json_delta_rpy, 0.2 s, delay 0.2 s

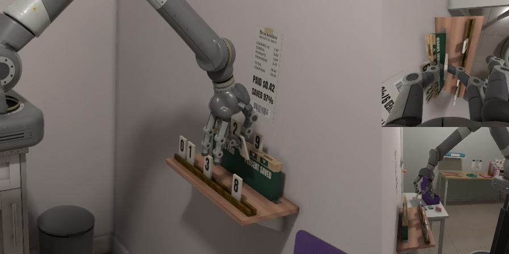R 700 -184 1089, 40 0 -91, -91 12 -40, 2, tips 0 -13 175, 30 100 174, 0 13 178, -30 103 173. Camera -417 -1457 1734, 56 75 -35, 82 -58 6

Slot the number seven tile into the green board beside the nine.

{"arm": {"position": {"x": 24.3, "y": -7.4, "z": -3.1}, "rotation": {"roll": 1.2, "pitch": 4.0, "yaw": 0.4}, "grip": 0.00, "index": {"index_x": 0.0, "index_y": -1.2, "index_z": 0.5}, "ring": {"ring_x": 0.0, "ring_y": -4.3, "ring_z": 1.4}}}
